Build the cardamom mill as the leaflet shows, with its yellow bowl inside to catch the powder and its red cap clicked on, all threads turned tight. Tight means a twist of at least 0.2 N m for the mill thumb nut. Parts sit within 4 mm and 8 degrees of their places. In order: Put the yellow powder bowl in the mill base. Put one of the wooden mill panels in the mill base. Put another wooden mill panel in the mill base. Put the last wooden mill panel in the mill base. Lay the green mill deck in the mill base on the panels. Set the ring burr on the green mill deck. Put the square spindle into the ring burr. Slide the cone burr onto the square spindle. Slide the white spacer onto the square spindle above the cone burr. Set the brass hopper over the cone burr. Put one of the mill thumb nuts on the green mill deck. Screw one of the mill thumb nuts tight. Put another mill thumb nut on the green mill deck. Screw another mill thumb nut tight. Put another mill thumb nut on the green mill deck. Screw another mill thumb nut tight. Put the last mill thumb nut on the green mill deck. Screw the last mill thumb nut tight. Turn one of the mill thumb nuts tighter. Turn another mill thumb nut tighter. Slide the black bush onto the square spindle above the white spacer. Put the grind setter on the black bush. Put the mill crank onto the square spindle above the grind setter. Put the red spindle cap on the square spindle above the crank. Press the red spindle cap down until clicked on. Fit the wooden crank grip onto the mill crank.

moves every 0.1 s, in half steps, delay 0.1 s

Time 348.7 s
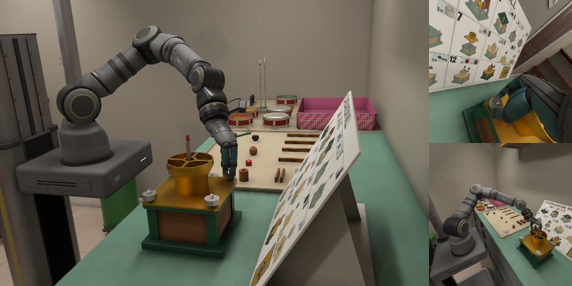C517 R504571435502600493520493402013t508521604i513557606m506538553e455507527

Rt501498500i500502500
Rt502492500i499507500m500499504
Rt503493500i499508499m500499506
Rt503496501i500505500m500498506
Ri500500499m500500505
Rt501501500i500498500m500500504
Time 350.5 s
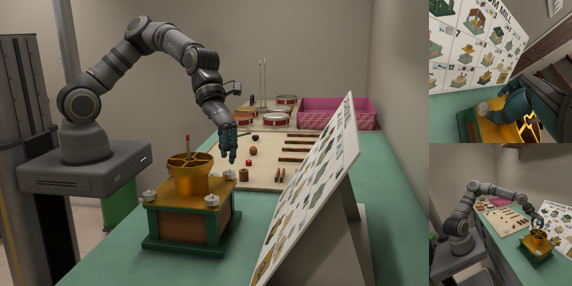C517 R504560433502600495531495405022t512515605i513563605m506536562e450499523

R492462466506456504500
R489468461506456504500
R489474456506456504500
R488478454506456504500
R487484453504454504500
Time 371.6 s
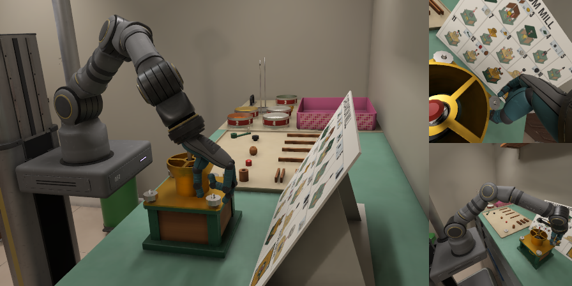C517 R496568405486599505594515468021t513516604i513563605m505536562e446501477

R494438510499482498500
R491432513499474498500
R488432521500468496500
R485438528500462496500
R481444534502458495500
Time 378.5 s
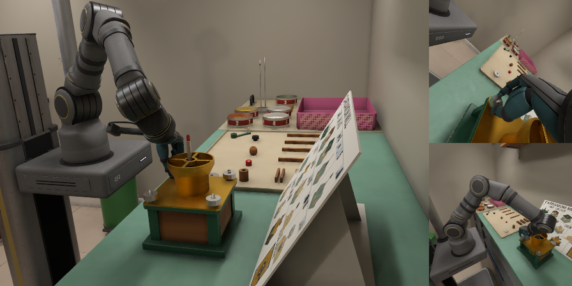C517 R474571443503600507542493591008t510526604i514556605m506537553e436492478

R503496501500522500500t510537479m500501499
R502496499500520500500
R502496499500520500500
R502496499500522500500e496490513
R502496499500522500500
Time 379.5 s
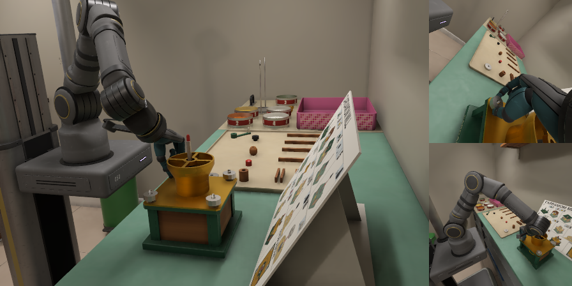C517 R474571443504600506565493576008t507526603i515555605m506538552e433488481

R502496499500508500500
R504496498500508500500
R504496498500508500500t517538477i506464479
R502496499500508500500
R500500500500498500500
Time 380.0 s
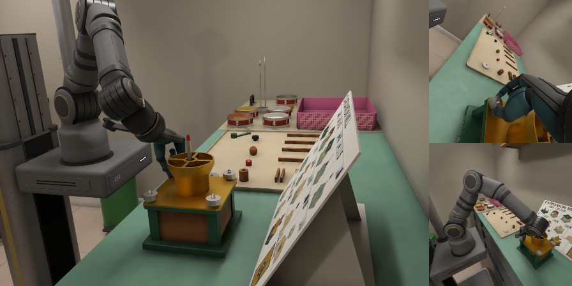C517 R474571443504600506569493572009t508525604i515555605m506538552e432488482

hold
hold
Rt517539476i507464479
hold
R502498499500504500500
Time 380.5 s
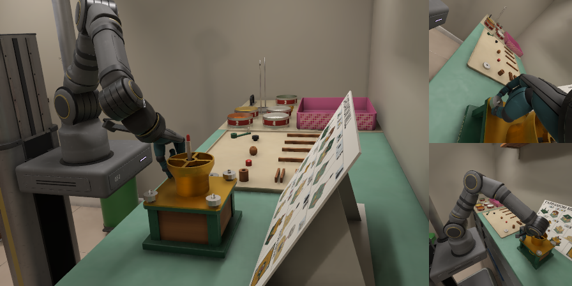C517 R474571443504600506567493574009t509525604i514555605m506538552e432488482

R502498499500512500500
R501498497499518498500
R501498497499522498500
R501498497500522500500
R501498497500522500500
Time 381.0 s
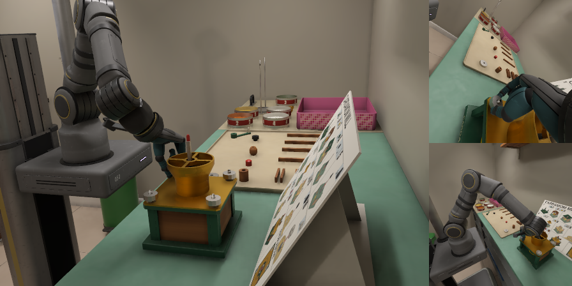C517 R474571443505600505573493568009t510525604i514555605m506538552e431487483

R501498497500518500500
R501498497500514500500
hold
Rt517539476i508465480
hold
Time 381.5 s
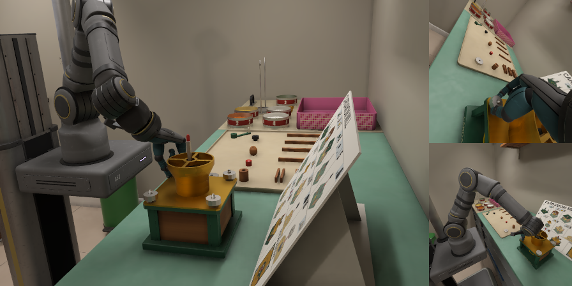C517 R474571443505600504580493560009t510525604i514555605m506538552e429485484

hold
Rt512529487i504473488
Rt504509498i501492498
Rt499500500i500501500
Rt499499500i499501500
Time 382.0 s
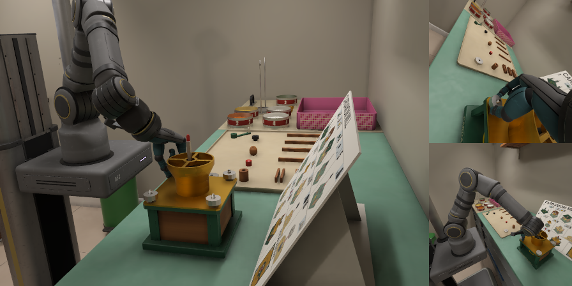C517 R474571443505600504580493560011t511524604i514556605m506538552e429485484

Rt500498500i499501500
R500500500t501498500i500501500
Rt501492500i499506500m500499502
Rt502493500i500508500m500499505
Ri499506500
Rt501498500i499501500m500500505
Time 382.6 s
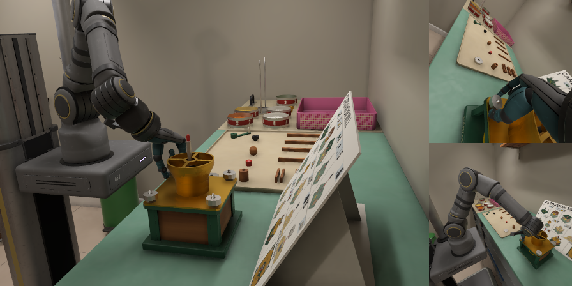C517 R474571443506600504581493559020t511517604i513563605m506537554e429485484

Rt501500500i500497500m500500505
Ri500497500
Rm500500503
hold
hold
R502492499
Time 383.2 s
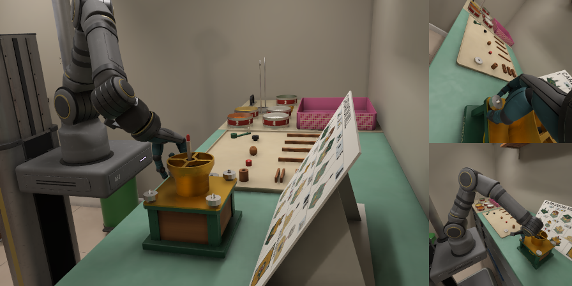C517 R474571443506600504581493559021t513516604i513563605m506537561e429485484

R502484499
R500480500
R500480500
R500480500
R502480499
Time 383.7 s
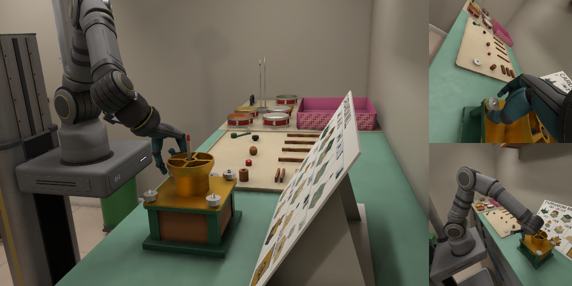C517 R474568443506600504581493559021t513516604i513563605m506537562e427484485

hold
R500494500
hold
hold
hold
hold
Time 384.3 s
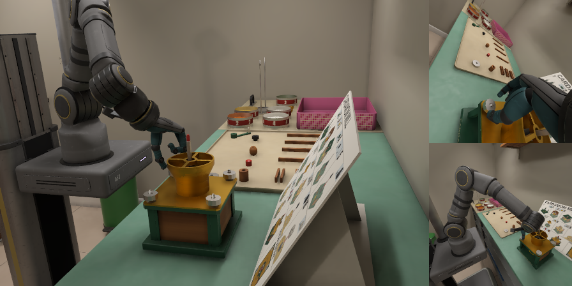C517 R474566443506600504581493559021t513516604i513563605m506537562e426483486

hold
R502500499
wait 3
Ri500501500m500500501
Rt500494501i501508501m499500510
Rt500485501i504518501m498511529
Rt500477500i505520500m499537540
Rt500479498i505516498m500549532
Ri504511497m502541515
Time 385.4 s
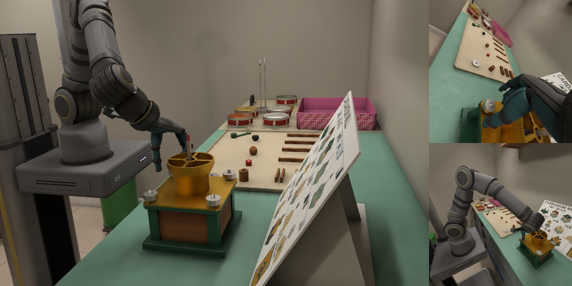C517 R474566443506600504581493559057t512498605i517581606m504556598e427484486

Ri503506498m502524502
hold
hold
hold
hold
R506498513t500507501i500494501m500497500
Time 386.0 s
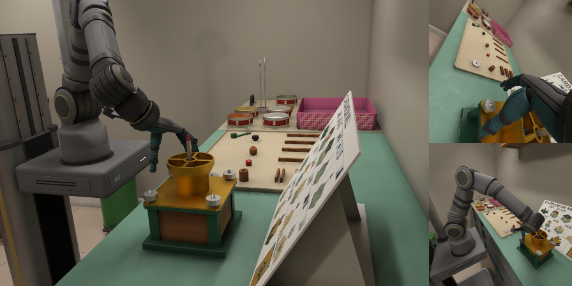C517 R474566443506600504581493559080t512490603i520589604m506589605e426484486

R514496529t500513501i500488501m500491500
R523494551t500515501i500485501m500488500
R529494566498500501500t500513500i500487500m500488500
R536496589t500512500i500488500m500488500
R544498606t500507500i500489500m500488500
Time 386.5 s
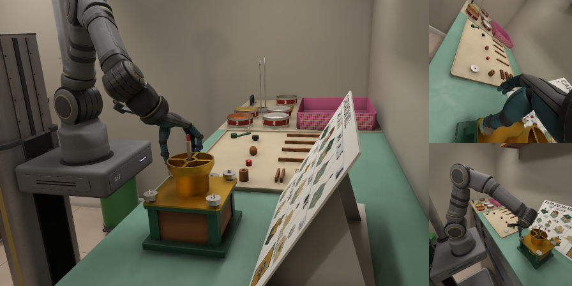C517 R478565453505600504581494559056t513506604i520572605m506576605e424481490

R547502615499498503500t500507500i500495500m500488500
R550506618t500505500i500496500m500495500
R550510618t501500500i500499500m499500500
R550510618t501509499i499494499m500497499
R547512617500500500500t500501500i500499500m500498500
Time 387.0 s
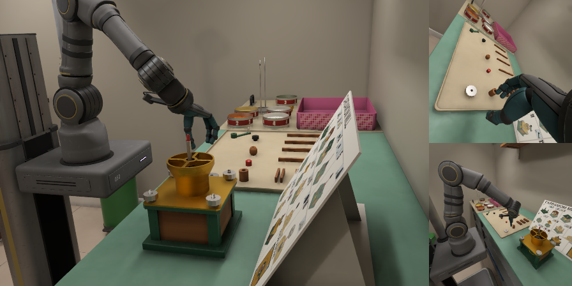C517 R489566479504600503580495560039t513514605i520564605m505566605e417478499

R547512617t500508499i500496499m500496499
R549514616498500501500t499498500i500502500m500499500
R549514616
R550514618m500501501
R550514618501500502500
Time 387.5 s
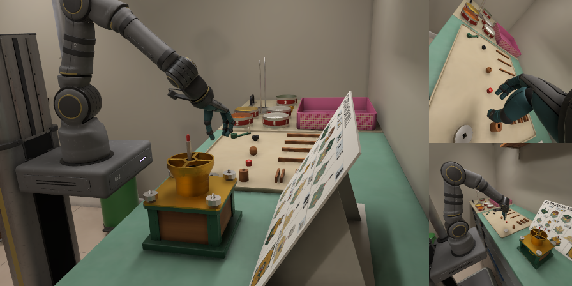C517 R499569504503600502580497560032t513517604i520562605m505563605e418478503

R549516616
R549516616500498500500
R549518616500498500500
R549518616
R549520616500500500500e550528551
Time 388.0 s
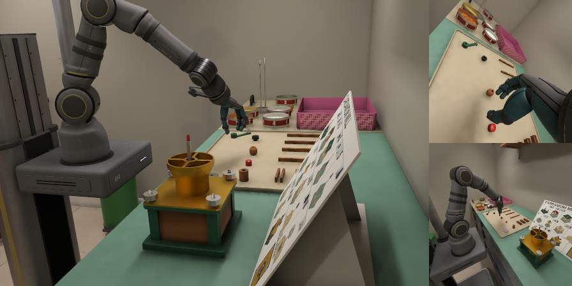C517 R512573534501600501580498560035t512516604i520563605m505564605e428481508

R549518616
R547520617498500501500
R548522614
R547526613
R547530608
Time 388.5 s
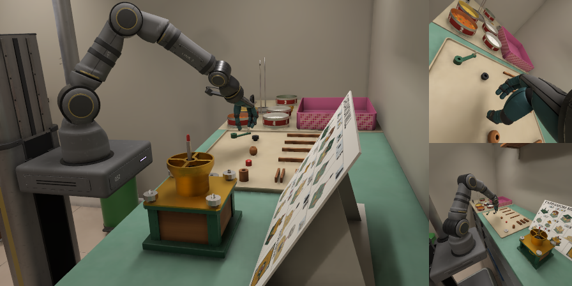C517 R523578561500600500580500560035t512516604i520563605m505564605e439489522

R541528596500500500500
R536526580
R528520560
R519516542499498498500
R511510521
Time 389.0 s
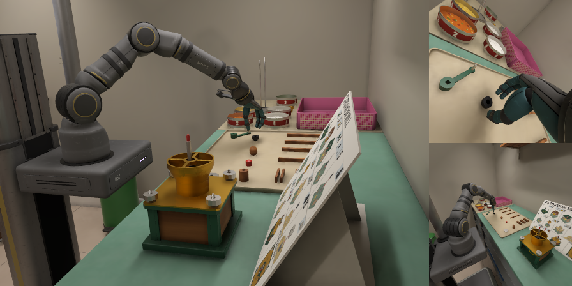C517 R531584581500600500580500560035t512516604i520563605m505564605e446502536

hold
hold
hold
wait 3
R501496497
hold
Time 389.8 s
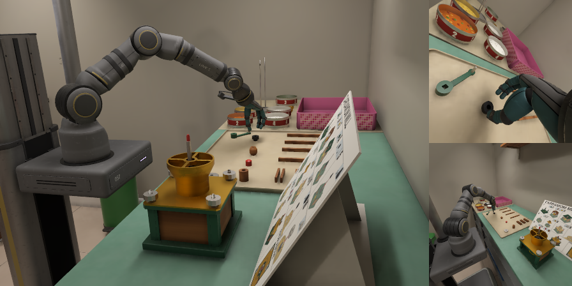C517 R532586583500600500579500561035t512516604i520563605m505564605e448505538

hold
hold
R500508496
R500518496501502502500
R500530496
R500536496
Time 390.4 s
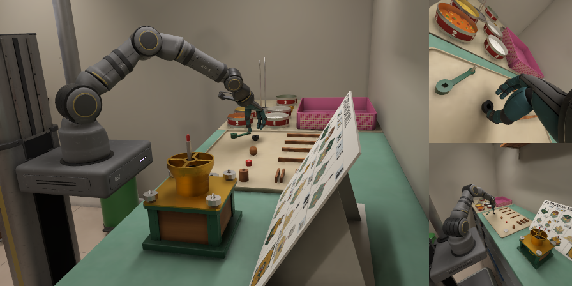C517 R532587583500600500580500561035t512516604i520563605m505564605e448506538

R500534496
R500526496
R499516498
hold
hold
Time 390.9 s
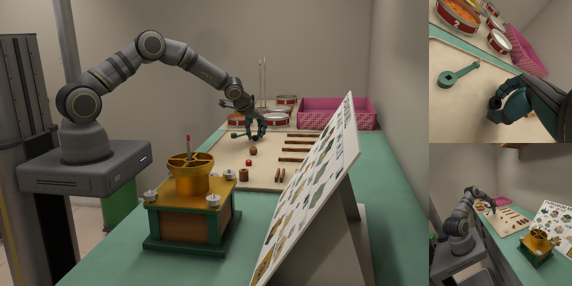C517 R532594582499600500580500560035t512516604i520563605m505564605e450508538

Rt500503501i500498501m500497500
Rt500505501i500496501m500495500
Rt500505500i500496500m500495500
Rt500506500i500494500m500495500
Rt500506500i500494500m500495500
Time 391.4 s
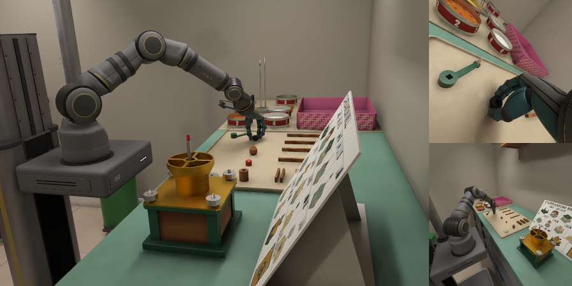C517 R532594582500600500580500560026t513520605i520559605m505559605e450508538

Rt500505500i500495500m500495500
Rt500500499i500499500m500497500
Rt501505498i500497499m500498499
Rt501510497i500496498m500497498
hold
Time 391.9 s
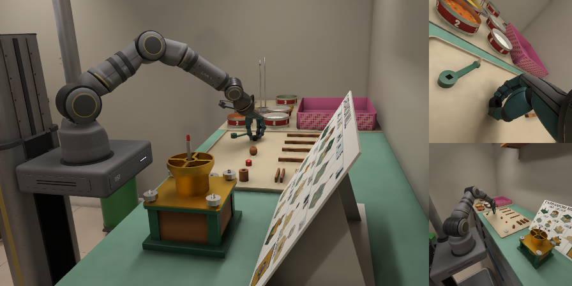C517 R532594582500600500580500560021t513522604i520556606m505556606e450508538

Rt501509498i499496499
hold
hold
R501486497t500507498
R499472494
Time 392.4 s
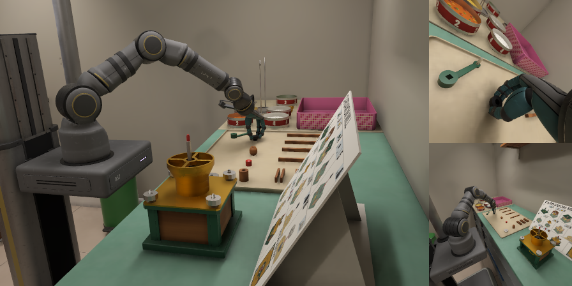C517 R532594582500600500580500560020t513523604i520556605m505556605e450508538

R495456480
R489448465500502500500
R484440445e470446475
R477436427500502500500
R471438407500502500500
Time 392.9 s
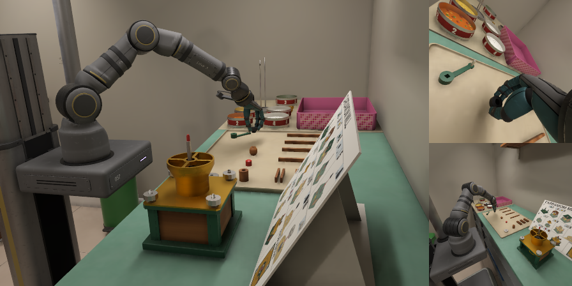C517 R530583575500600500580500560020t512523604i520556605m505556605e447501534

R468444391t501509498i500495499m500496499
R465450381t501510498i500494499
R463454377499502503500t501511497m500495498
R463456377499504503500i499494498
R463458377
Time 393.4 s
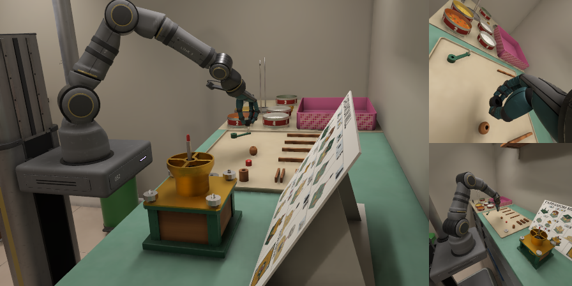C517 R523572553500600500581500559019t513523604i521556606m506556605e437487520

R465458377500502500500
R464460375500502500500
R464460375500504500500
R462462376
R463462377
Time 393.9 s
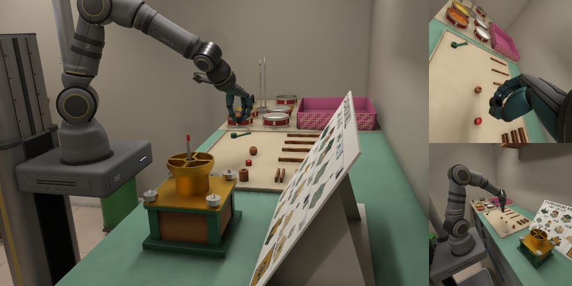C517 R514562522501600500583499556019t513523604i520555605m506555605e426480509

R463462377499502503500
R465462377
R464462375501504502500
R465464377
R465464377500504500500
